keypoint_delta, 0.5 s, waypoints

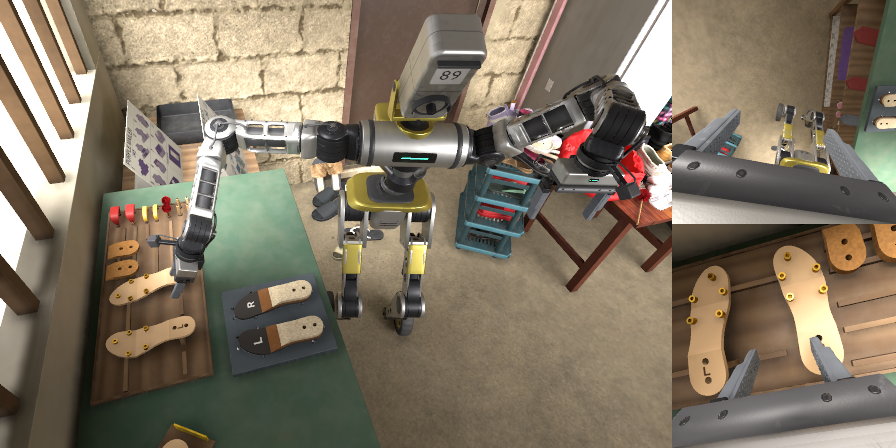R -373 928 639, -42 90 -13, -30 -1 96, 67. L 497 557 591, 0 100 0, -100 0 -4, 110. Base. Camera 1787, 5 72 69, 100 -6 0

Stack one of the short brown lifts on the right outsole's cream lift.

R350509617495496496495497496 L500500500 B500500500
